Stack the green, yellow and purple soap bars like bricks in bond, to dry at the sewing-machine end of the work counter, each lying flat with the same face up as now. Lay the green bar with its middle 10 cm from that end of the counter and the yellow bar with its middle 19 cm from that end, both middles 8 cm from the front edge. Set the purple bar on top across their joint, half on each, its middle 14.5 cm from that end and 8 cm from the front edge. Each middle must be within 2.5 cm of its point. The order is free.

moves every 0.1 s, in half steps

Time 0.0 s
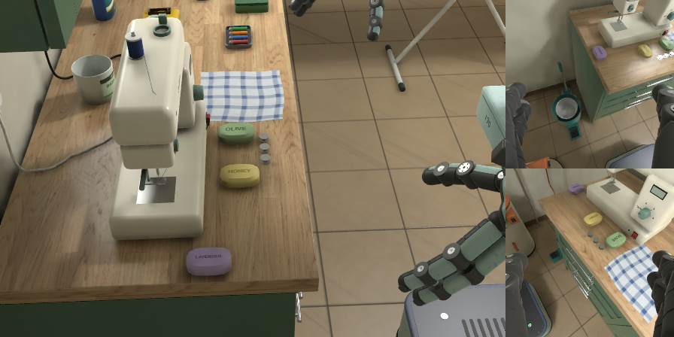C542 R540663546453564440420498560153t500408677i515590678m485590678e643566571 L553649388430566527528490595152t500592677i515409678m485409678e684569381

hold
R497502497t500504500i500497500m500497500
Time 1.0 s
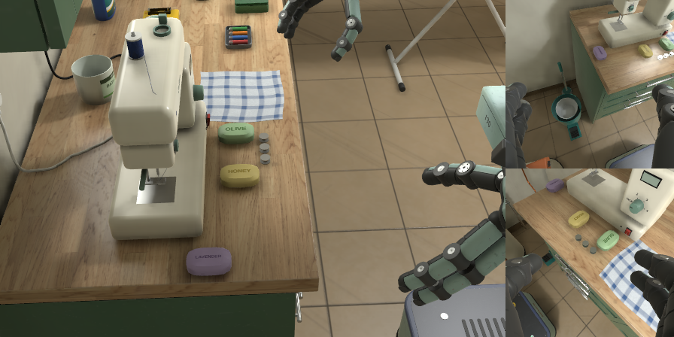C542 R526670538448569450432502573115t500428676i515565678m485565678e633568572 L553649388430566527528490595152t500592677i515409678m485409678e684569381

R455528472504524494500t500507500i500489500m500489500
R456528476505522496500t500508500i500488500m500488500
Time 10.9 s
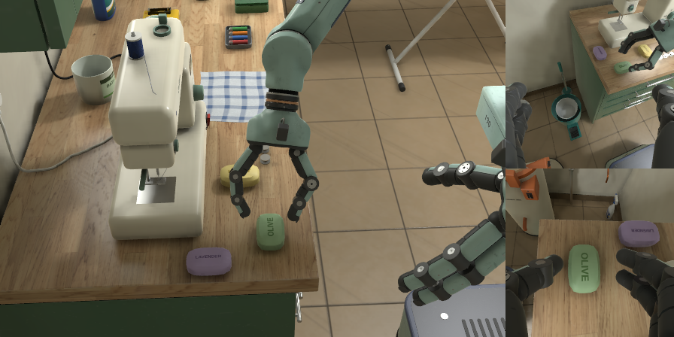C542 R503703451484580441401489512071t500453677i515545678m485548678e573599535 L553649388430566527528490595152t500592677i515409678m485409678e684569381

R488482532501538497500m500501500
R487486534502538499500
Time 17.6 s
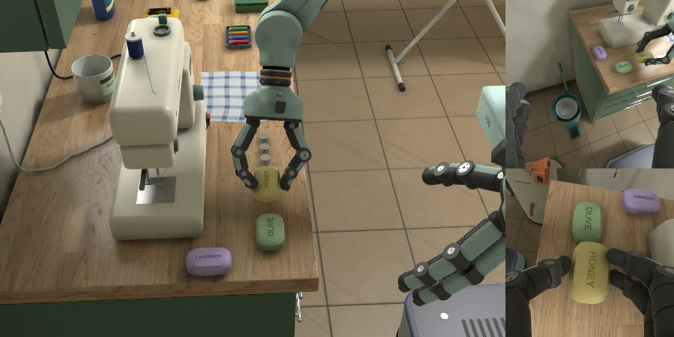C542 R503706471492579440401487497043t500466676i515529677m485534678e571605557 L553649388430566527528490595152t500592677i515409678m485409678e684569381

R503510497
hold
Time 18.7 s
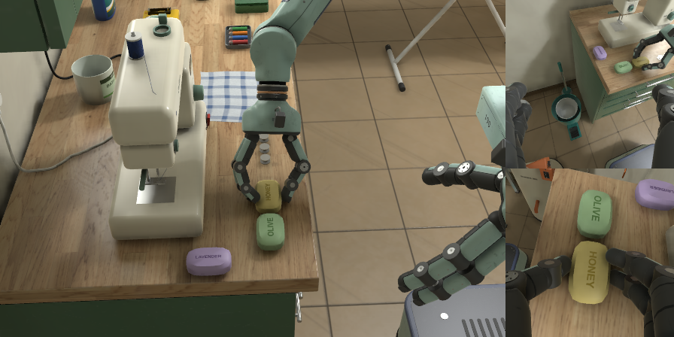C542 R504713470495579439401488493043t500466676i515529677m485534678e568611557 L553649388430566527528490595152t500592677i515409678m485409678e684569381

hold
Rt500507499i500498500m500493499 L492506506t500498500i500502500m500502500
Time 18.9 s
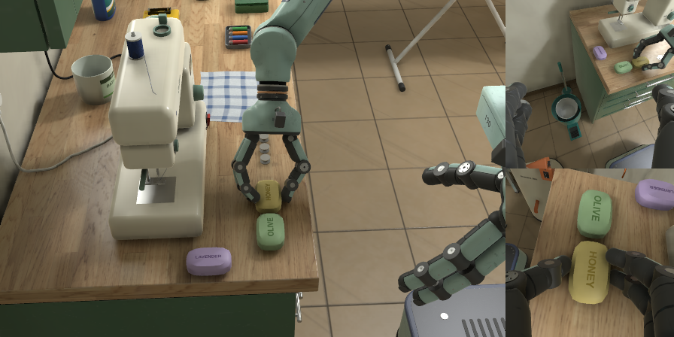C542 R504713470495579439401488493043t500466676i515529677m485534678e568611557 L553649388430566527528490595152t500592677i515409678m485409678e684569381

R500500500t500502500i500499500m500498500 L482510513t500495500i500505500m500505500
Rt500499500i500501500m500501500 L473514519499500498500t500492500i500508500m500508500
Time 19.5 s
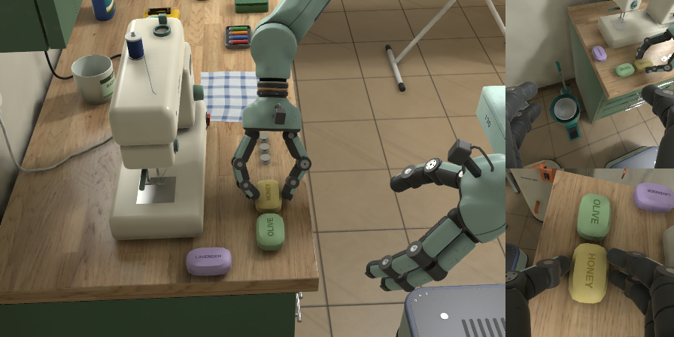C542 R504710470495579439401488493047t500464677i515530677m485536678e569609557 L543655394432568526527491596130t500577677i515425678m485425678e670566381

R504432524500502500500t500493500i500509501m500506500 L445530538498498496500t500495500i500511500m500511500
R510424551t500490500i500513501m500509500 L443532539497498497500t500495500i500511500m500511500
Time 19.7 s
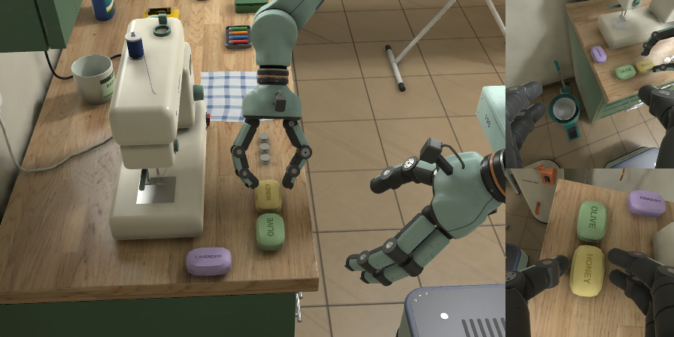C542 R504703473494579439401488494052t500462677i515533677m485538678e572604558 L537658398433570525527491596120t500574677i515431678m485431678e661565382

R515426577t500489500i500514501m500511500 L442532537496496495500t500494500i500511500m500511500
R516432594i500510500m500507500 L441530540496496495500t500492500i500511500m500511500
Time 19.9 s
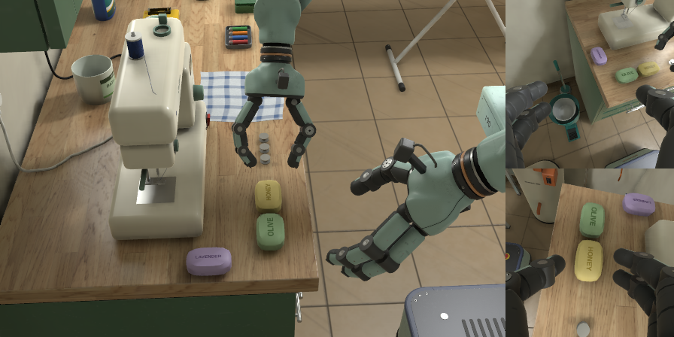C542 R505695480493579439401488494065t500455677i515542678m485544678e578599563 L531662402434572523525492596110t500570677i515438678m485438678e652565383

R519440597i500506500 L441530540496496495500t500492500i500511500m500511500
R520448592 L442532537495496498500t500491500i500511500m500511500
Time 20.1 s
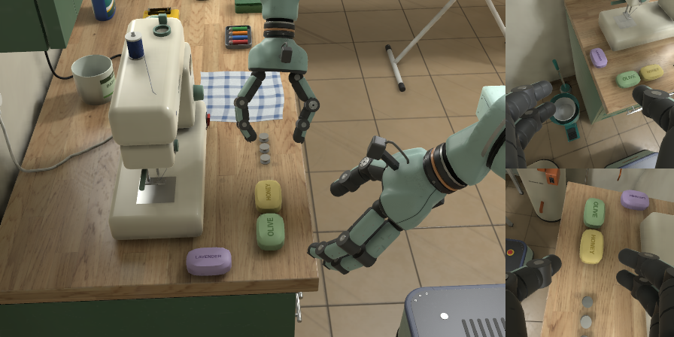C542 R507689491493579439401488494073t500452677i515546678m485547678e584595568 L525665406435573522524493597099t500566677i515444678m485444678e643565386

R515456583 L441532535495494498500t500491500i500505500m500505500
R512468565 L442534537494494496500t500491500i500505500m500505500
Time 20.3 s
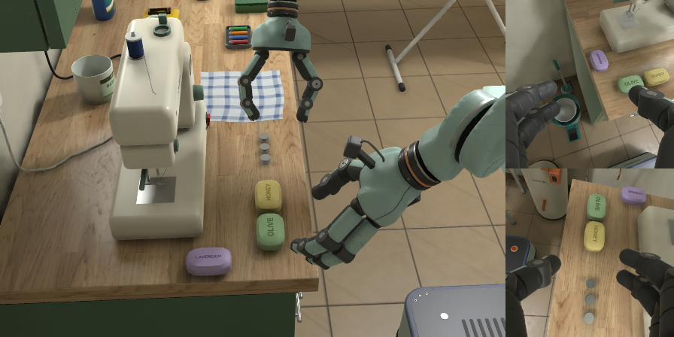C542 R509684500493579439401487494074t500451677i515547678m485547678e589592572 L519669410436574519522494597088t500560677i515450678m485450678e635565389

R509478544 L440534538492494497500t500491500
R505490522 L441536535492492497500t500497500i500500499m500500499
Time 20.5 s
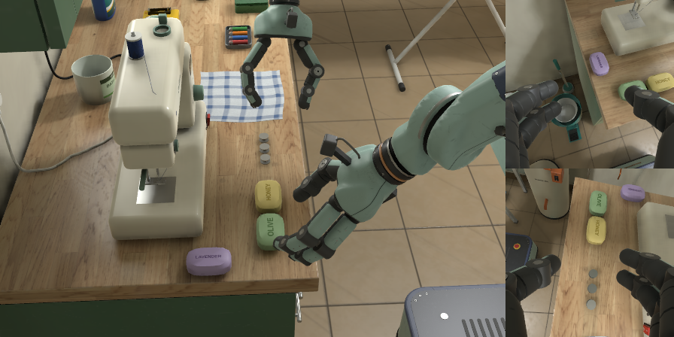C542 R510681505494579439401488494074t500451677i515547678m485547678e591591574 L512673414437576516520496598082t500555677i515451678m485451678e626566395

R501496506500498500500 L443536534493492499500i500504500m500504500
L443536534493492499500t500500499i500501500m500501500
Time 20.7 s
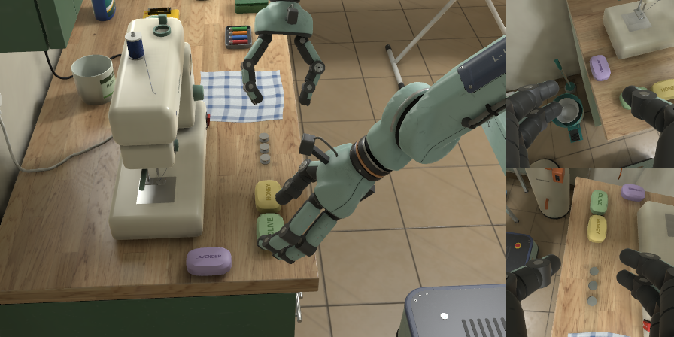C542 R510681506494579439401488494074t500451677i515547678m485547678e592591574 L506677417437577512517499598080t500554677i515452678m485452678e618567403

L443538534492492497500t500496499
L444538536490490498500
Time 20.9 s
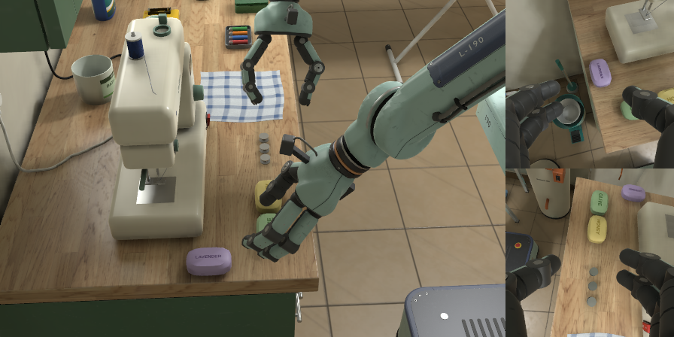C542 R510681505494579439401488493074t500451677i515547678m485547678e591591574 L500681421438578508514501599078t500553676i515453678m485453678e611569411

L444540536490490498500t500498500i500501500m500501500
L446540535491488500500t500498500i500499500m500499500
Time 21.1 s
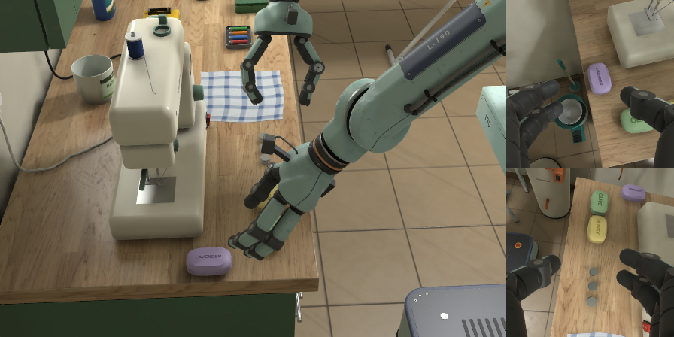C542 R510681505494579439401488493074t500451677i515547678m485547678e591591574 L494685425439579503511505599075t500551676i515453678m485453678e604572421

L446542531491488500500
L453540528491490500500
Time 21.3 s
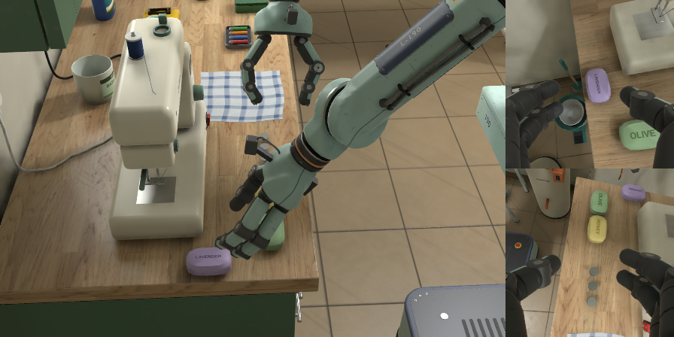C542 R510681505494579439401488493074t500451677i515547678m485547678e591591574 L488689428439579498507508599075t500550676i515453678m485453678e599577432

L460538523491490500500
L469534514
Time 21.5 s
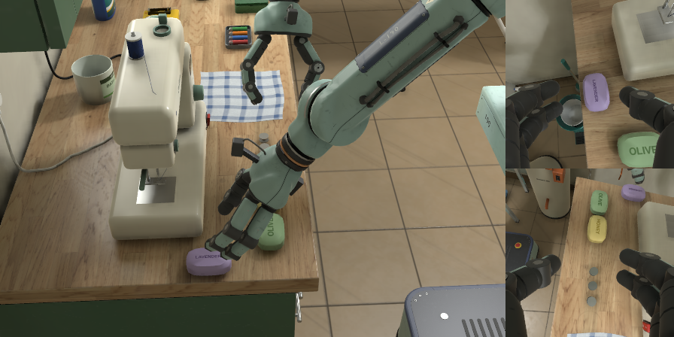C542 R510681505494579439401488493074t500451677i515547678m485547678e591591574 L484693430440579493503511599075t500550676i515452678m485452678e594582440

L475532509
L483526501498498501500
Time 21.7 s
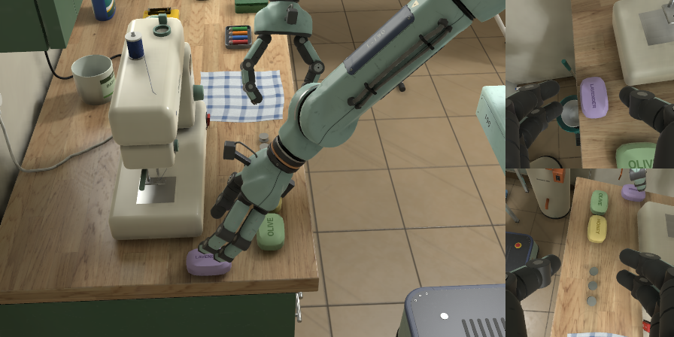C542 R510681506494579439401488493074t500451677i515547678m485547678e591591574 L481697431440579492502512599075t500550676i515452678m485452678e591585443

L488520499
L495512502
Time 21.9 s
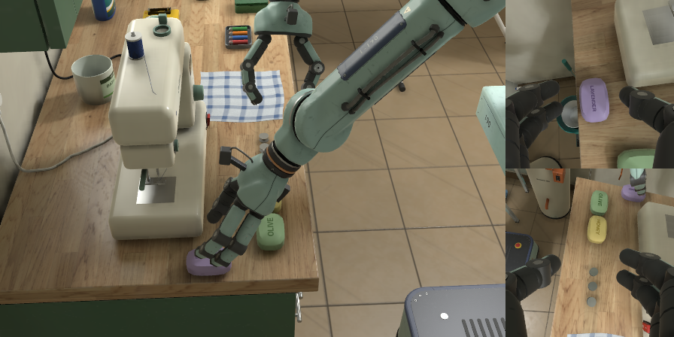C542 R510681505494579439401488493074t500451677i515547678m485547678e591591574 L479699431440579491501512599075t500550676i515452678m485452678e590587444

hold
hold
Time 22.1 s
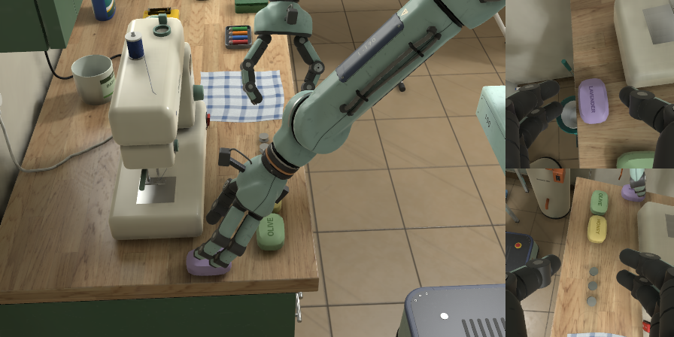C542 R510681505494579439401488493074t500451677i515547678m485547678e591591574 L479700431439579491501512599075t500550676i515452678m485452678e589588444

hold
hold
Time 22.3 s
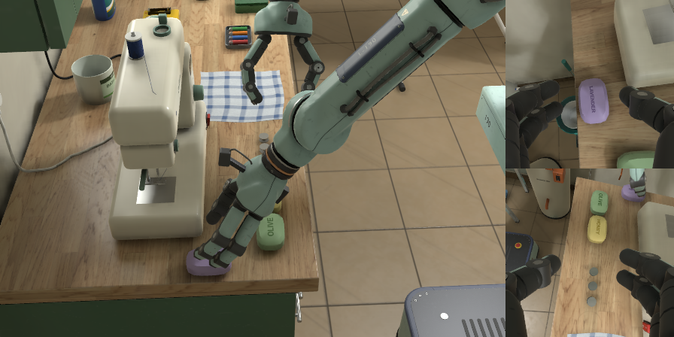C542 R510681505494579439401488493074t500451677i515547678m485547678e591591574 L479700431439579491501512599075t500550676i515452678m485452678e589588444

L497514497t500497500i500504500m500504500
L492528497t500493500i500507500m500507500
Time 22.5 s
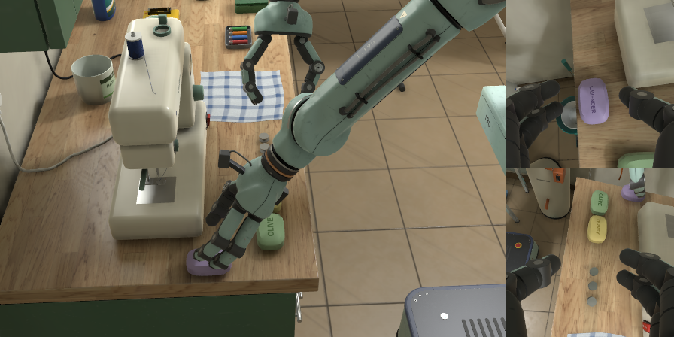C542 R510681505494579439401488493074t500451677i515547678m485547678e591591574 L479701431439579491501512599074t500549676i515453678m485453678e589588444

L489542496t500490500i500510500m500510500
L488544499t500488500i500511500m500511500
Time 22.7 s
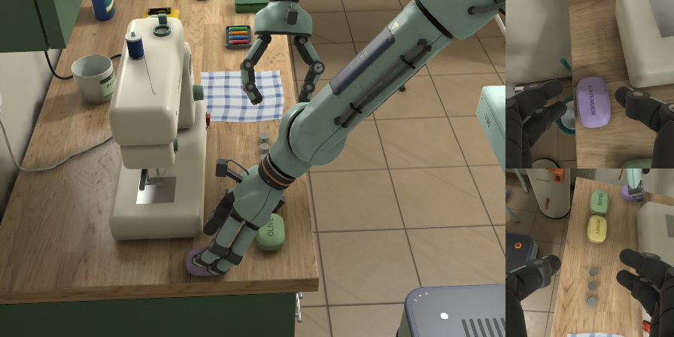C542 R510681505494579439401488493074t500451677i515547678m485547678e591591574 L477706431440579491501512599060t500542676i515459678m485459678e586591444

L492540497t500488500i500512500m500512500
L496534500t500498500i500503500m500502500
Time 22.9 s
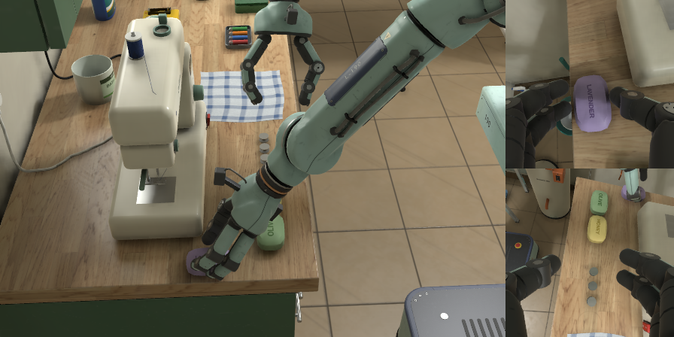C542 R510681505494579439401488493074t500451677i515547678m485547678e591591574 L477710431440579491501513599046t500535676i515466678m485466678e583593443

L497524499t500500501i500501500m500501500
L498516501t500501500i500502500m500501500
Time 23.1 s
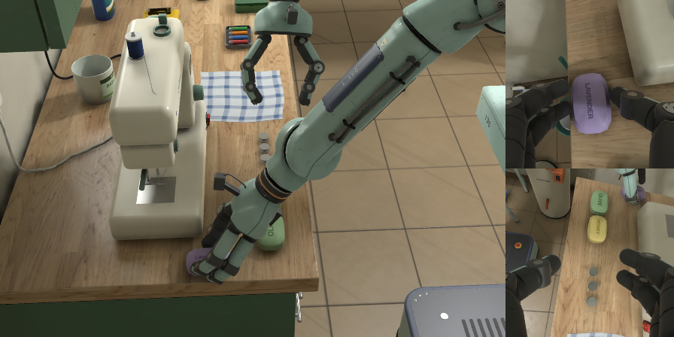C542 R510681505494579439401488493074t500451677i515547678m485547678e591591574 L476713431440579491501512599049t500537677i515466678m485465678e582595443

L500508500t500497499
L500502500t500493498i500506499m500506499
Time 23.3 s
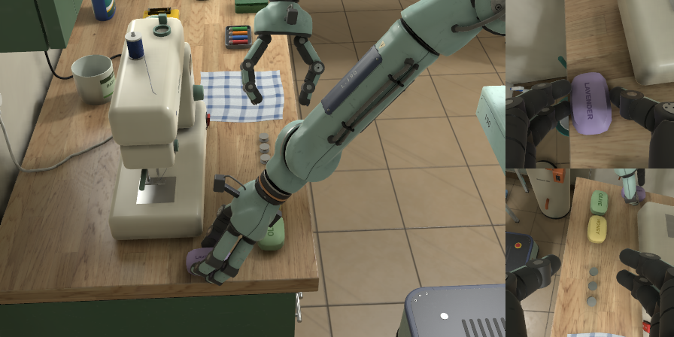C542 R510681505494579439401488493074t500451677i515547678m485547678e591591574 L476713431439579491501512599047t500536676i515468678m485466678e581596443

Lt500489497i500507498m500508498
Lt500490498m500509498
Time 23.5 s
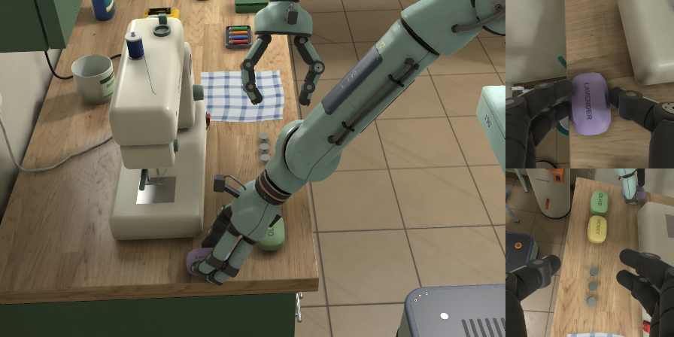C542 R510681505494579439401488493074t500451677i515547678m485547678e591591574 L476713431439579491501512599043t500534676i515471677m485466678e581596443

Li500505499m500510498
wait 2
L500484500
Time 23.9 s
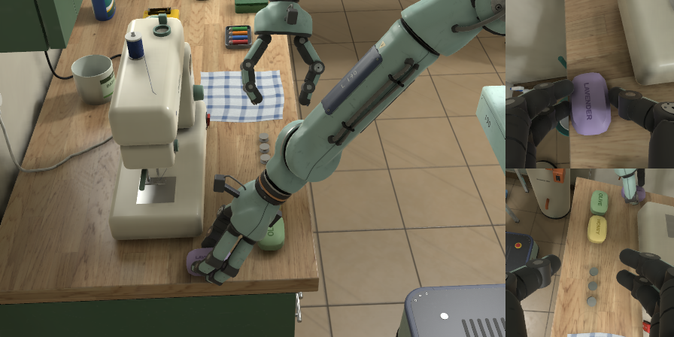C542 R510681505494579439401488493074t500451677i515547678m485547678e591591574 L476713431439579491501512599043t500534676i515471677m485466678e581596443

L502470499500504500500
L508460503500514500500
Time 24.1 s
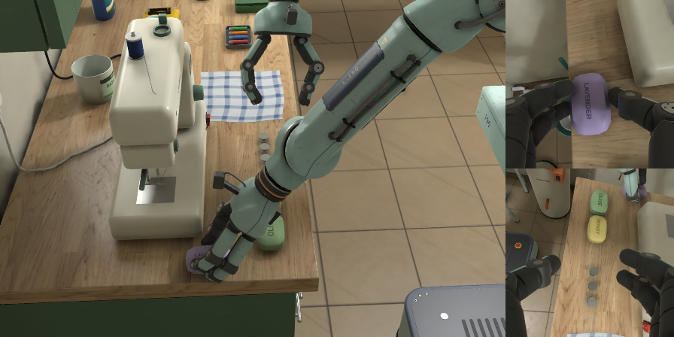C542 R510681505494579439401488493074t500451677i515547678m485547678e591591574 L476710431439579491502512599043t500534676i515472677m485466678e583594442

L516460506502524499500
L522466510502532499500
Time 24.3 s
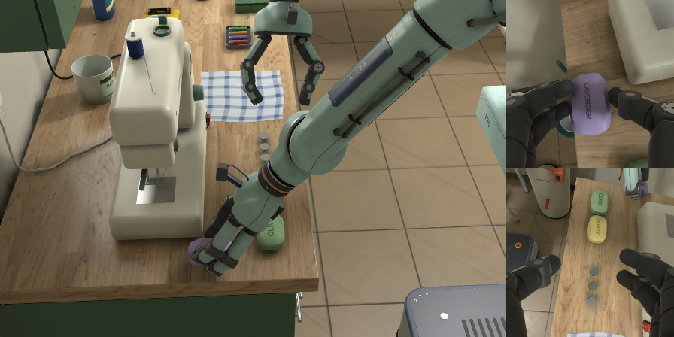C542 R510681505494579439401488493074t500451677i515547678m485547678e591591574 L478706432439579497510512599043t500534676i515472677m485466678e585590436

R500500500 L527476516501538502500
L531484521501540502500
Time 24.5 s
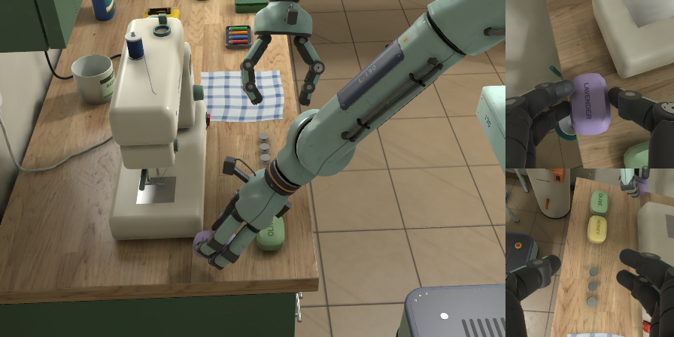C542 R510681505494579439401488493074t500451677i515547678m485547678e591591574 L481704433439579505523512596043t500534676i515472677m485466678e586586425

L532488523502540499500
L529490524502540499500
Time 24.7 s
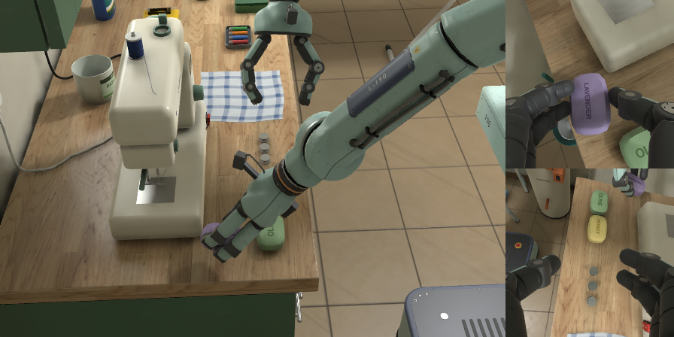C542 R510681506494579439401488493074t500451677i515547678m485547678e591591574 L484703436440579514537512592042t500534676i515472677m485466678e588585415

L527492525502538499500
L527494525502538499500
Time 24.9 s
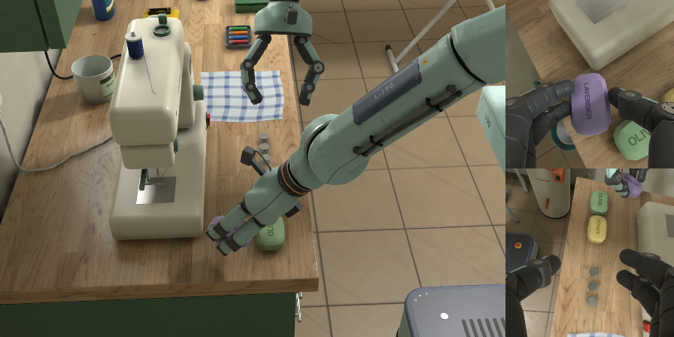C542 R510681505494579439401488493074t500451677i515547678m485547678e591591574 L487702439443579522549512586042t500534676i515472677m485466678e589585406

L527496525502540499500
L524496524502540499500
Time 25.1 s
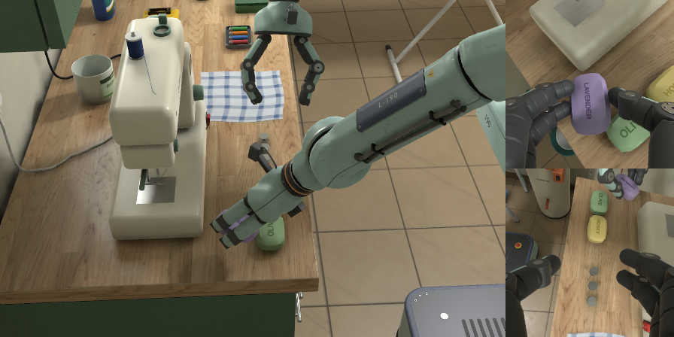C542 R510681506494579439401488493074t500451677i515547678m485547678e591591574 L490701442446579530561512578042t500534676i515472677m485466678e589587398

L522496525502540499500
L522496525500540500500
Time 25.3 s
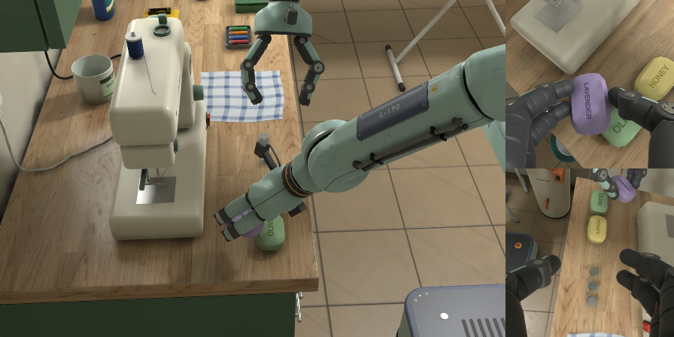C542 R510681505494579439401488493074t500451677i515547678m485547678e591591574 L492701445451579537571512569042t500534676i515472677m485466678e589590391

L522496525500538500500
L520496524502538499500
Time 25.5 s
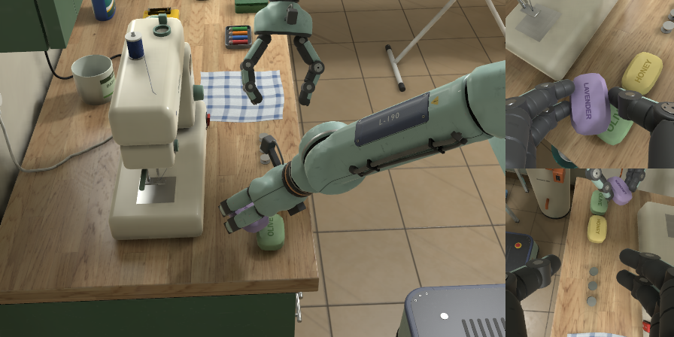C542 R510681505494579439401488493074t500451677i515547678m485547678e591591574 L495701448457579543580512558042t500534676i515472677m485466678e589592386

L517496523502540499500
L516498521502540499500
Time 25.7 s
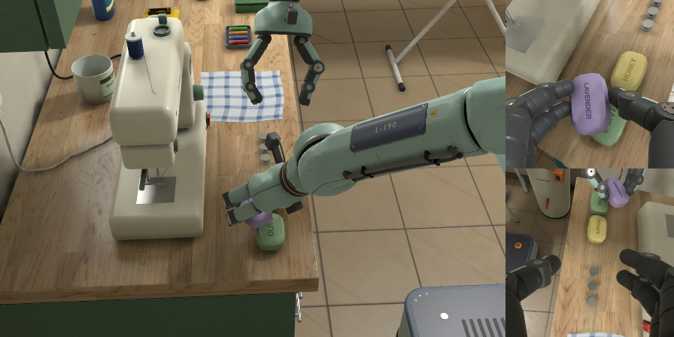C542 R510681505494579439401488493074t500451677i515547678m485547678e591591574 L497700450463579549588512546042t500534676i515472677m485466678e588596381

L516496521502538499500
L516494521500538500500
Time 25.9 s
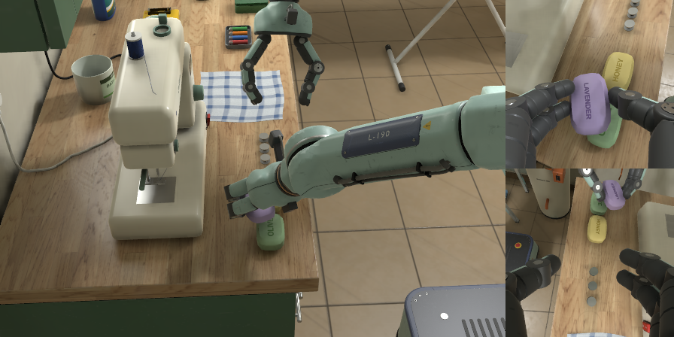C542 R510681505494579439401488493074t500451677i515547678m485547678e591591574 L499700452471579554594512533042t500534676i515472677m485466678e587600378

L514494520500538500500i500502499m500511497e481538482
L514498520500538500500
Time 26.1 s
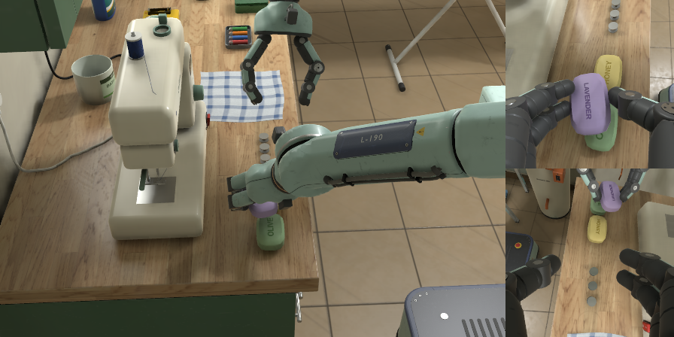C542 R510681506494579439401488493074t500451677i515547678m485547678e591591574 L501699455479579557597512520042t500534676i515472677m485466678e585603376

L515500518500536500500
L514506516500526500500
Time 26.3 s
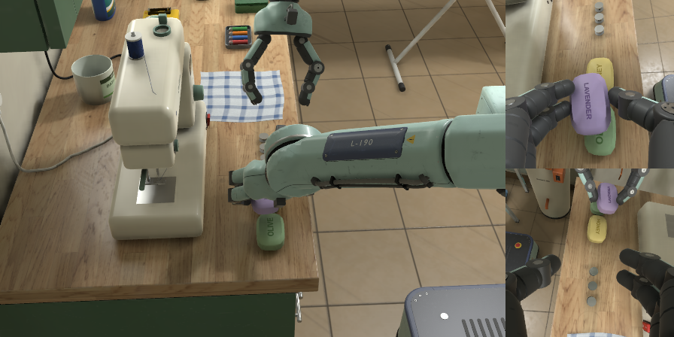C542 R510681505494579439401488493074t500451677i515547678m485547678e591591574 L502699457486579560599512506042t500534676i515472677m485466678e582607376

L511510515502516499500
L506508508
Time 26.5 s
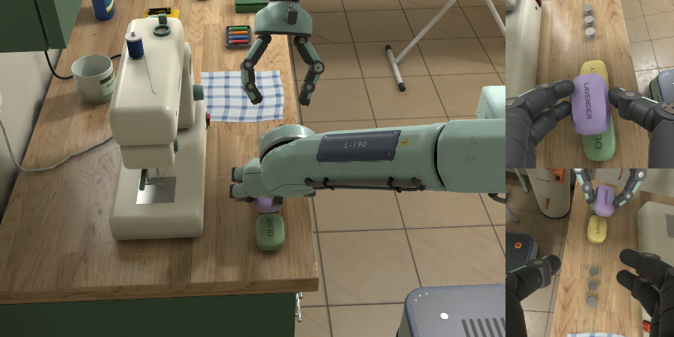C542 R510681506494579439401488493074t500451677i515547678m485547678e591591574 L504700458490579561599512500042t500534676i515472677m485466678e581609376

L503504503500502500500
hold
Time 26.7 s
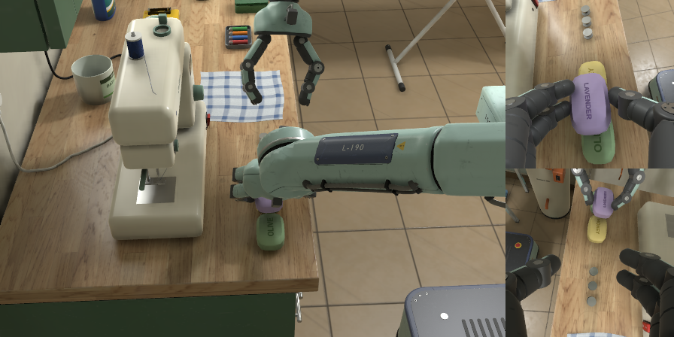C542 R510681505494579439401488493074t500451677i515547678m485547678e591591574 L504701459491579561599512499042t500534676i515472677m485466678e581609376

hold
hold
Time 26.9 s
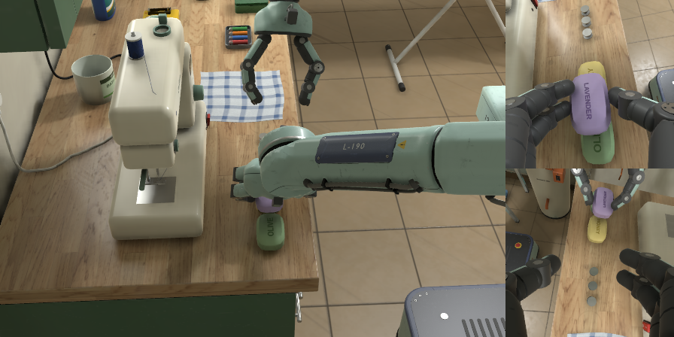C542 R510681506494579439401488493074t500451677i515547678m485547678e591591574 L504701459491579561599512499042t500534676i515472677m485466678e581609376

L499516498
L497530499500498500500
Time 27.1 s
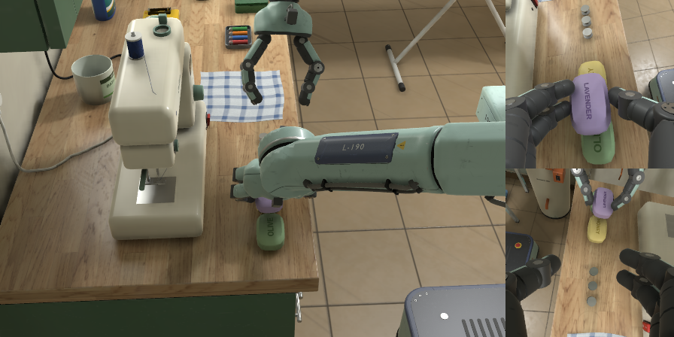C542 R510681505494579439401488493074t500451677i515547678m485547678e591591574 L504702459491579561599512499042t500534676i515472677m485466678e580610376

L497532499
L499522498
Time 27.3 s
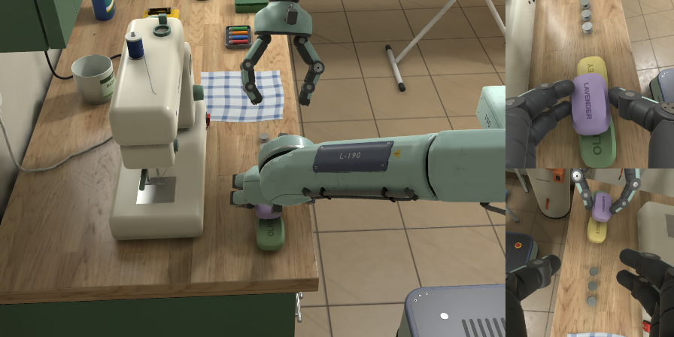C542 R510681505494579439401488493074t500451677i515547678m485547678e591591574 L503705459490579561599512500042t500534676i515472677m485466678e579612376

L502510499
hold
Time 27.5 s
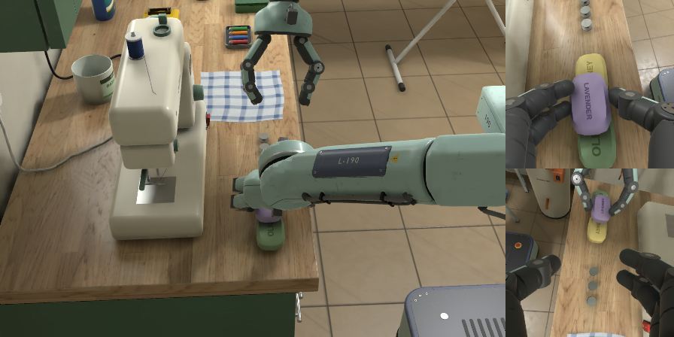C542 R510681505494579439401488493074t500451677i515547678m485547678e591591574 L504707458490579561599512500043t500534676i515472677m485466678e579613375

hold
hold
Lt500496499i500501500m500506499
